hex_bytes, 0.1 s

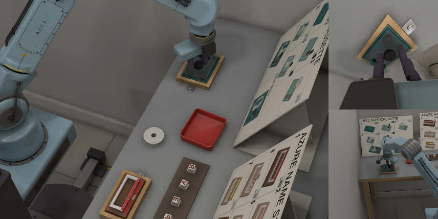R 46 1102 1038, 1 100 0, -88 1 -48, 32. Camera 1146, -4 78 62, 100 6 0

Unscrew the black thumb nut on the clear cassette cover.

82A8037FB8027FCAD18E0
